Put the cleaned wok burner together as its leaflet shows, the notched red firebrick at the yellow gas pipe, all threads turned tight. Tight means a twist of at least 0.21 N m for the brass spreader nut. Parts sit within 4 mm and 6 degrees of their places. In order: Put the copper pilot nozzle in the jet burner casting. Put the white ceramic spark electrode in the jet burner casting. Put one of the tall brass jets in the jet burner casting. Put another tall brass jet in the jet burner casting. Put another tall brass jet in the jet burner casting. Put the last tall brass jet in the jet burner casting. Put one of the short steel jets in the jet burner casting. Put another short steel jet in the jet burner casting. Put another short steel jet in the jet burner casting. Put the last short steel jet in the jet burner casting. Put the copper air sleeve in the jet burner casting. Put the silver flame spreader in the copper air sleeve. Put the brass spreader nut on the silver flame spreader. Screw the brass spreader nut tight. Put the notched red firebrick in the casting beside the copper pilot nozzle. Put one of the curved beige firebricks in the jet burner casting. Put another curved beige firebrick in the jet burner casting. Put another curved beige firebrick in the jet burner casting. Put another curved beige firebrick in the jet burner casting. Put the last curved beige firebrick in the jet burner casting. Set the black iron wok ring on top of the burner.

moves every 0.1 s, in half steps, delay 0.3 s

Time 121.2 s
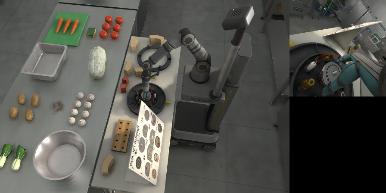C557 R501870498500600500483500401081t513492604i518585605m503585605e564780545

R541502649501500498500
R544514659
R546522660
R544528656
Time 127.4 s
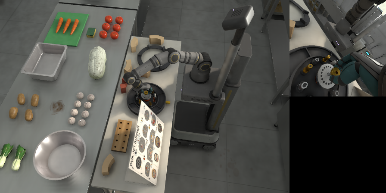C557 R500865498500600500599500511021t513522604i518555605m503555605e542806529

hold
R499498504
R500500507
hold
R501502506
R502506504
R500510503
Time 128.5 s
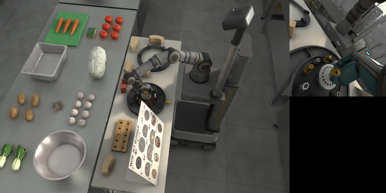C557 R500866499500600500599500511021t513522604i518555605m503555605e542806529

hold
hold
R499502502t502518495i499488496m501492497
R500506500t502520494i499487496
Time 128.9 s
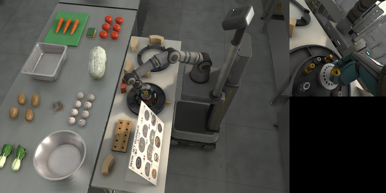C557 R500868499500600500599500511021t513522604i518555605m503555605e542807530

R500506500
R500506500500508500500
R502504501500548503500t502519495i500488496
R502502501499594504500t501518495i500489496
R503500500501632506500t501516496m501493497
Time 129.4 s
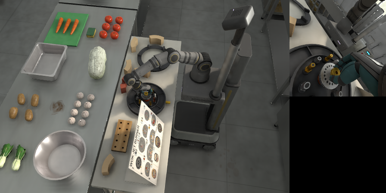C557 R500869498500600500599500510021t513522604i517555605m503555605e542807529

R503500500501650506500t501515496i499491497e548416564
R501500498504658505500t501514496i499492498m500494498
R500500497505660503500t502516496m500494498
R498500499505662503500t502518495i499491497
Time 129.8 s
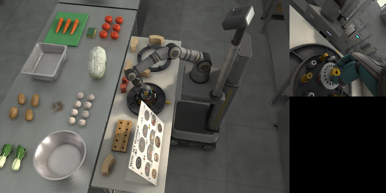C557 R501869498497600502589503454021t512521605i518554605m504555605e545799538

R498500499504660501500
R497500500504660501500
R497500500503656500500
R496500502502648501500t502519495
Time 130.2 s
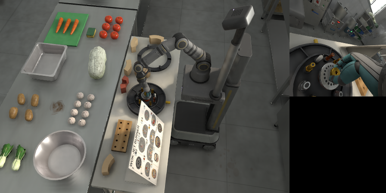C557 R501869498499600507521507403021t513521605i517554605m504555605e558785543

R497500505502636501500t502519494i500491497
R497500505502624501500i500490497
R498500503502612501500t502519494i500489497m500492497
R498500503499602502500t502520494i499486496m500491497
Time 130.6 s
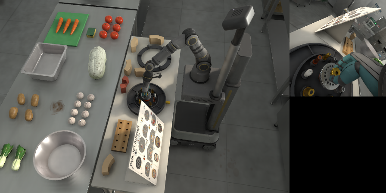C557 R501869497505600507450508414021t512521605i517554605m504555605e568777541

R499500502499598502500t502521493
R498500503500600500500
R498500503502604501500t502520493
R497500505504612501500t502519494i499487496e532526395
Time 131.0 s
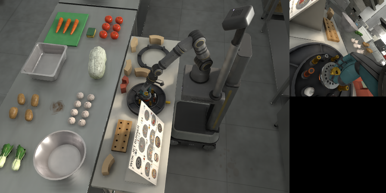C557 R500869497508600502407509465020t513523604i518555605m504556605e579774531

R498500506506626502500
R497498508506642502500
R498498506506652502500
R500498507504656501500t501518494i500488496m500492497
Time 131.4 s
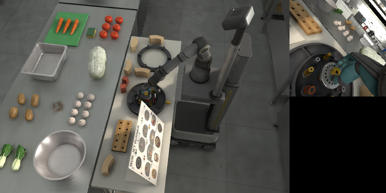C557 R500869497509599497402510515021t513523604i517555605m504556605e583775521

R501498506504658501500i500489497m500494498
R501498506503658500500t500518495i500490497
R502500504503658500500t500518495i499491497
R505500503501658498500t501517495i499492497
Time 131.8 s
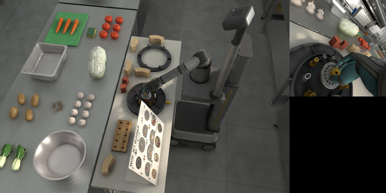C557 R499869498504600492444509583021t514521605i518554605m503555605e583785504

R505500503500658497500t502516495m500495498
R504500501500642497500i500493498
R502500501501598496500t502518495i500491498m501494498
R502498501t503520494i500489497m501493498
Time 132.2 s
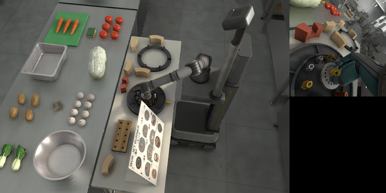C557 R500869498495600492538509592021t512521605i517554605m503555605e568801496

R502498501500520497500t503522493i499488496m501492497
Rt503521493m500492497
Rt503520494i499489496
Rt502518495i499491497m500494498
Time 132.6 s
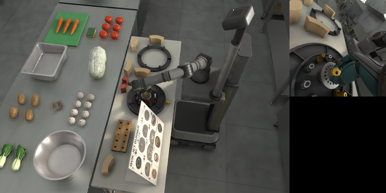C557 R500869499494600495572508569021t512521604i518554605m504556605e561806498

R500500500500500500500t501508498i500496499m500497499
R499500502500498500500t499500500i500501500m501500500
R500500500500466500500t500499500m500501500
R500498500499418502500t500498500i500501500m500502500
R500498500499378502500t500498500i500502500m500502500
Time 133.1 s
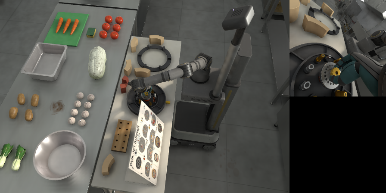C557 R500869499495600495573508567021t512521604i518554605m504555605e560806498

R499498502500354500500t500496500i500503500m500504500
R497498500501344498500i500506500m500504500
R497498500503340500500t500498500i500505500e591420523
R498498499502338501500i500503500
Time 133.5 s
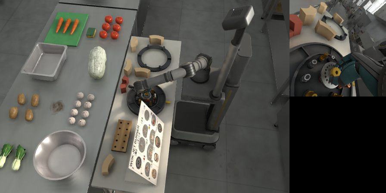C557 R500869498497600492539509592027t512518605i518557605m504558605e569800496

R501498498502338501500
R502500497500340500500t500501500
R502500497500340500500
R502500497500350500500
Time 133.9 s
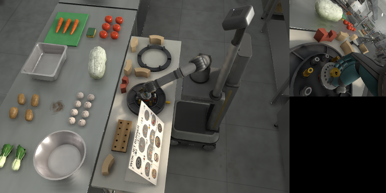C557 R499869498503600492466508594033t512516605i518562605m504561605e579790499

R504500498499366502500
R504498498499378502500
R500496500498390503500
R499494502498398503500
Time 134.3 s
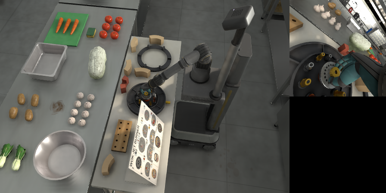C557 R500869498509600498407509535033t512517605i518562605m504562605e584778513

R498494503498404503500
R498494503499400502500
R497494500497390500500
R498494499496378499500
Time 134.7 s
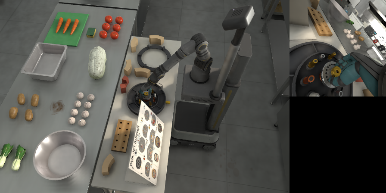C557 R501870498509600504406509467033t512517605i518562605m504562605e578774531

R500492497494364498500e430532544
R498494499494352498500
R500494500494344498500
R500498503496342499500
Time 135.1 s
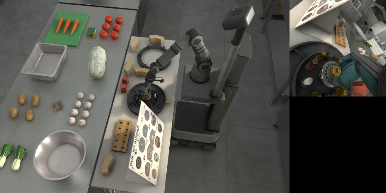C557 R501870498505599509442510419033t512517605i518562605m504562605e570777540

R501498506497342498500
R501500506498342499500
R500500507500342497500
R500500507500342497500
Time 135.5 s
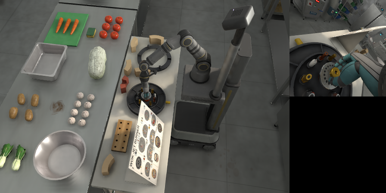C557 R500869497499600509511509401033t512517605i518562605m504562605e560783543

R500500507501342498500
R499498504501350498500
R499498504501390498500
hold
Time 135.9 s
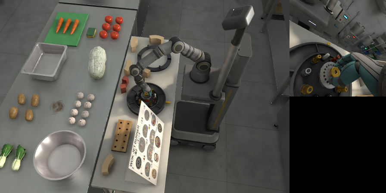C557 R500869498493600503588508454033t512517605i518562605m504562605e545798537

hold
hold
hold
hold
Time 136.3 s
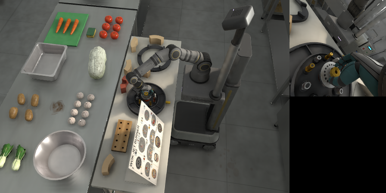C557 R500869498492600499599508508033t512517605i518562605m504562605e543802532

Rt500506500i500495500m500495500
hold
Ri500495500
R502498501500510500500t500501500i500499500m499500500
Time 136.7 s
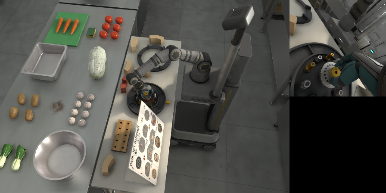C557 R500869498493600499599507511032t512517605i518562605m504562605e543803532

R502498501500548500500t502516495i500491497m500496498
R502500501500594500500t504531487i499481493m500490496e514470532
R501500498500630500500t504535483i499478491m500489496
R501498498500650500500t505536481i499477490m500489496
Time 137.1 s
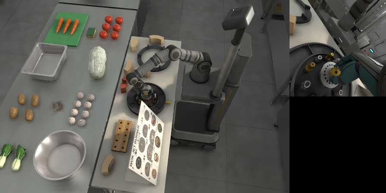C557 R500869498492600500600508504023t512521605i518557605m503557605e543802533

R502498497500656500500t505536481i499476490
R502498497498660499500t505534483i496479491
R501498496497660500500t505530486i496483493m501491496
R497498498499660502500t503527489i501484495m502493498
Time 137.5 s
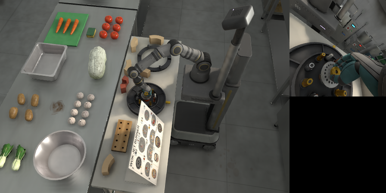C557 R500869498493600505583508445018t512524604i522554604m503556604e546797538

R497498498500660500500t501523491i500488496m502496498
R497498500500658500500t500519493i499490497m501497499
R497498500500650500500t500516495i499492498
R496498502499640502500t500516495m500497499
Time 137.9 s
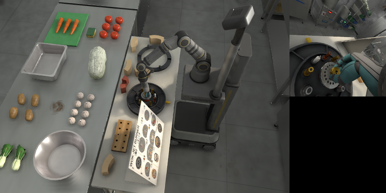C557 R500869498499600508511508401020t514523604i518555605m503555604e558785543

R496500502500628503500t501519494i499490497m500495499
R496500502500614503500t502522492i499487496m501494498
R496498502499604502500t502526489i499483494m501492497
R496498502499600502500t503527489m501491497
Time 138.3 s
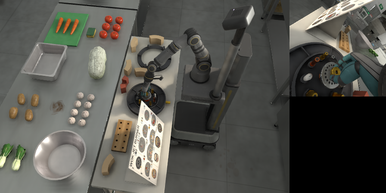C557 R501869498507600507429510430021t513523604i518556605m503557604e574775538

R498500503499602502500t503527488i498482493
R497498505500606503500
R497498505500614503500e531524404
R495498507503630502500
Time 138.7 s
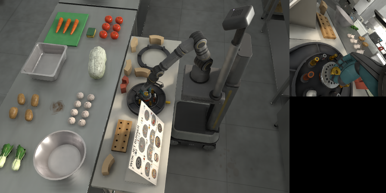C557 R500869497509600502403510479020t512524604i518556605m503557604e580774528

R497498508503644502500t502526489i500483494
R497498508503654502500
R500498507503658502500t502525490i500485495m501493498
R500498507502660501500t502524491i498486496
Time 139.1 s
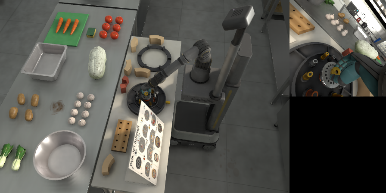C557 R500869497508600496411509544020t513523604i517556605m503556604e584779512

R503498507501660498500t502523492i498488496m500494498
R503500507501660498500t502522492i498489496
R504500505500660497500t502520494i499490497m500495498
R505500503500660497500t502519494i499492497m501496498
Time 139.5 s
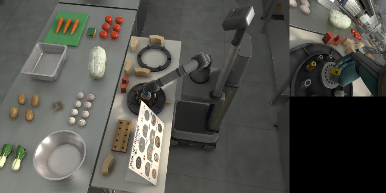C557 R500869498502600492465508593020t512523604i518555605m504556605e581788501

R505500503500640497500t502518494
R505500503498596496500
Rt503521493i499489497m501494498
R503498502t504528489i499484495m500491497
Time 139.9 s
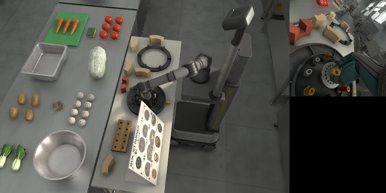C557 R500869498494600494549508587021t512523604i518555605m503556605e567801496

Rt505529488i499483494
Ri499484494
Rt504524491i499487495m501493497
Rt501511497i500494498m501497499
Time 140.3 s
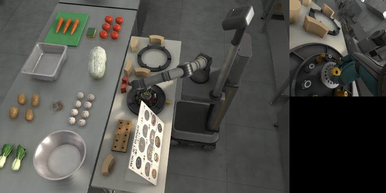C557 R500869498494600496573508568020t512523604i518555605m503556604e560806498

R503498502498496499500t499500500i500501500m500501500
R502498501498460499500t499499500i500501500m500501500
R500498503498414499500t500499500i500502500m500502500
R499500502498374499500t500499499i500502500m500503500
